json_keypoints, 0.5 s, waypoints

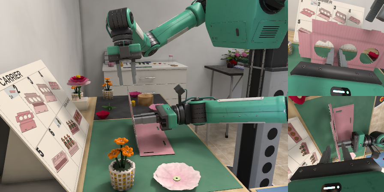R 621 112 192, -4 22 -97, -98 20 9, 34. L 616 193 80, 98 -20 -8, -20 -98 0, 13. Base. Camera 816 843 346, -32 -91 -27, -94 33 0
{"right": {"points": [626.2, 85.4, 309.2, 647.7, 106.4, 189.9, 594.7, 117.3, 194.6]}, "left": {"points": [499.1, 217.5, 89.2, 612.9, 177.1, 80.1, 619.6, 209.4, 80.3]}, "base": [0.0, 0.0, 0.000]}

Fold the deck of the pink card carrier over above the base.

{"right": {"points": [628.8, 87.6, 275.0, 647.4, 109.4, 155.3, 594.6, 120.8, 161.5]}, "left": {"points": [497.7, 216.5, 87.4, 612.6, 182.0, 77.1, 616.8, 202.1, 77.1]}}
